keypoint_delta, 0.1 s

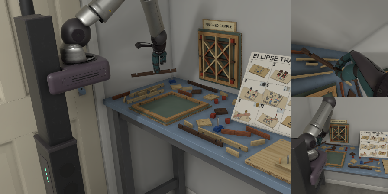R 20 496 1710, 1 100 7, -4 -7 100, 3, tips 15 37 124, 24 55 126, 7 56 125, -10 42 56, -22 42 51. Base. Camera 1508, -3 35 94, 100 8 0

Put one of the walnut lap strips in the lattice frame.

R506500465497500504503501495t502514495i498493497m499495497r500499501l500500500 B500500500
